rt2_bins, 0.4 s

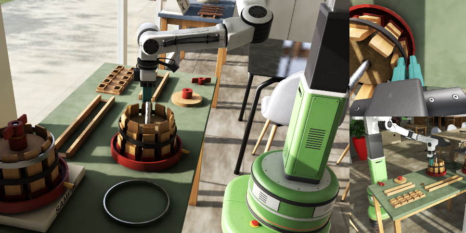R 557 390 139, 0 0 -100, 29 -96 0, 10. Base. Camera 291 1507 692, 13 -88 -47, -98 -18 7

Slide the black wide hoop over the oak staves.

0 106 107 164 128 128 128 228 128 128 128
